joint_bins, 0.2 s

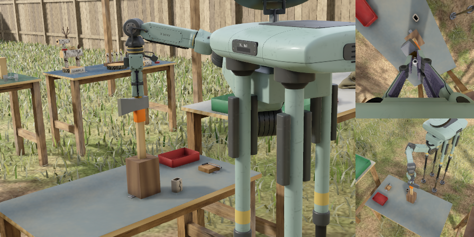R joints 14 120 -90 65 -62 102 161, 770 222 421, 0 1 -100, -96 29 0, 10. Torso joints 617. Base. Camera -1097 818 784, 90 -37 -24, -39 -92 -4

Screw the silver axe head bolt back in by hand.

128 128 129 128 127 128 122 0 128 128 128 128
